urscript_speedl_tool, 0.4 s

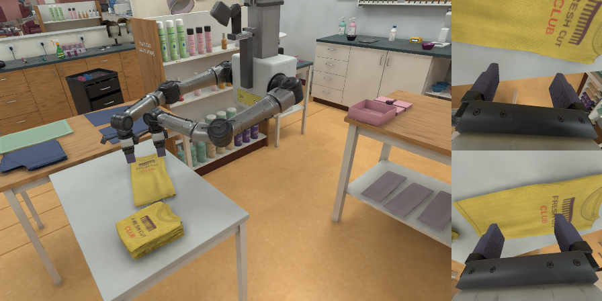R -488 684 1156, 0 100 1, -34 0 94, 85. L -356 685 1202, 0 100 0, -34 0 94, 86. Base. Camera 831, -3 51 86, 100 5 0

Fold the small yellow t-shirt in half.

speedl(in_tool([0.001, -0.001, 0.110, 0.00, 0.00, 0.00]), a=5) # right
rq_move(23) # right
speedl(in_tool([0.001, 0.002, 0.109, 0.00, 0.00, 0.00]), a=5) # left
rq_move(23) # left
set_base([0.000, 0.000, 0.000])
